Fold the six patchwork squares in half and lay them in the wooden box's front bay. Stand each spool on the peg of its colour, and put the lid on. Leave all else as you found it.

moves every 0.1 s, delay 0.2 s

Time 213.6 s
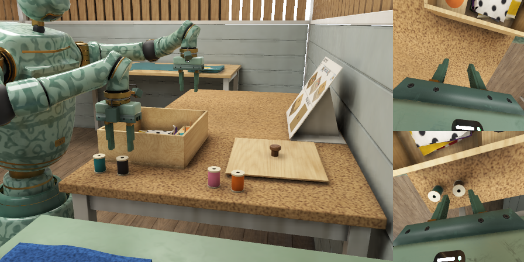C517 R448586479500600500597500475046e391544439 L494566592500600500403500525046e452530649

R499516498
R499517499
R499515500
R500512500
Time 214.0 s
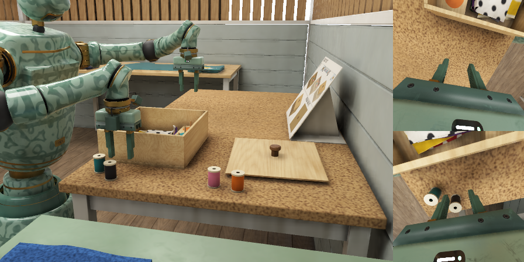C517 R448591479500600500597500475046e389548438 L494566592500600500403500525046e452530649

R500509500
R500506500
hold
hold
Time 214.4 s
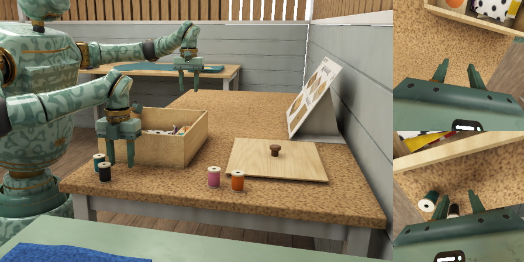C517 R448597478500600500597500475046e389551439 L494566592500600500403500525046e452530649

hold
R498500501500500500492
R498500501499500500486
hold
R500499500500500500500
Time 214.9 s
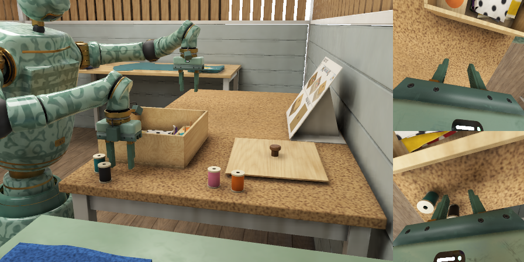C517 R448598479500600500597500475044e388552439 L494566592500600500403500525046e452530649

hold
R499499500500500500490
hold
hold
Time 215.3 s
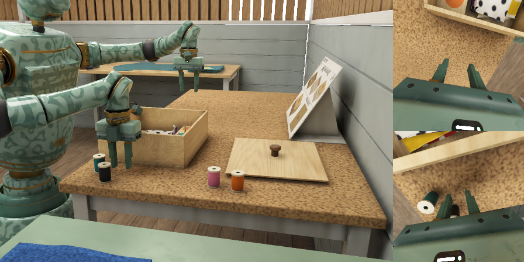C517 R448598479500600500597500475032e389552439 L494566592500600500403500525046e452530649

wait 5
R499495500500501500503
R499489500500502500510
R499482500500503500500
R499477499501504500508
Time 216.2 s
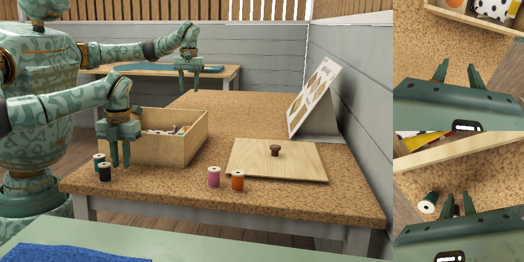C517 R448597479500600499597500474023e389551439 L494566592500600500403500525046e452530649

R499475498501504500500
R497476497500506501500
R496483496500511501500
R496491496500516500504
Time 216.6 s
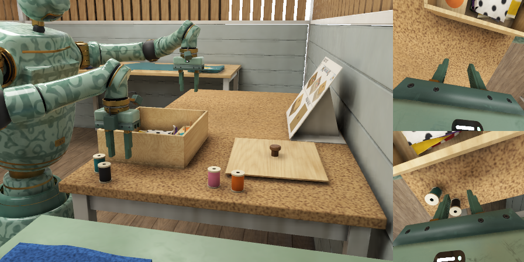C517 R448589478500600500595500469040e389546438 L494566592500600500403500525046e452530649

R496496496500518500500
R496497495500518500500
R496498495500518500500
R495498495500518500503
